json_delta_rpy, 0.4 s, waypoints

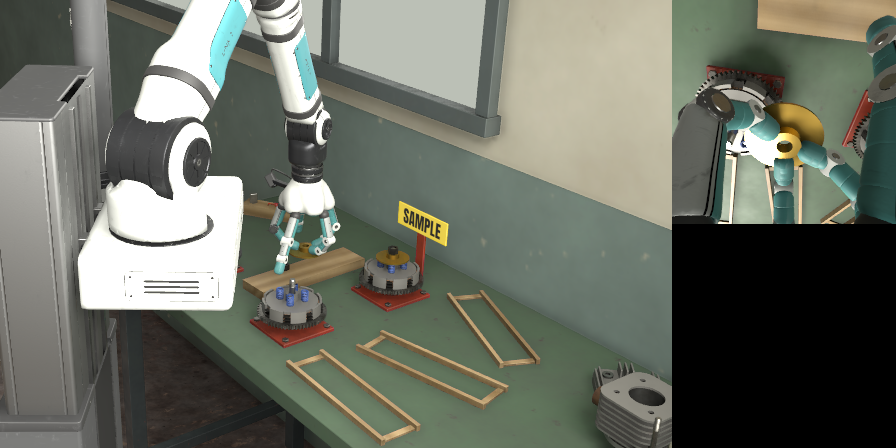R 276 435 133, 0 1 -100, 98 -17 0, 23, tips 0 -20 132, 96 -31 141, 12 16 133, -11 16 133, -103 -33 138. Base. Camera 229 -1237 904, 6 92 -39, 100 -5 4

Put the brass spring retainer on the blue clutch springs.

{"arm": {"position": {"x": -23.6, "y": -62.9, "z": -11.7}, "rotation": {"roll": -0.4, "pitch": 0.2, "yaw": -0.1}, "grip": 0.06, "thumb": {"thumb_x": 0.0, "thumb_y": 2.3, "thumb_z": -1.3}, "index": {"index_x": -0.3, "index_y": 0.2, "index_z": 0.2}, "middle": {"middle_x": -1.7, "middle_y": -2.1, "middle_z": -2.0}, "ring": {"ring_x": 2.0, "ring_y": -2.8, "ring_z": -2.0}, "little": {"little_x": 0.4, "little_y": 0.5, "little_z": 0.1}}, "base": {"forward": -0.2, "left": 0.0, "turn_left": 0.0}}
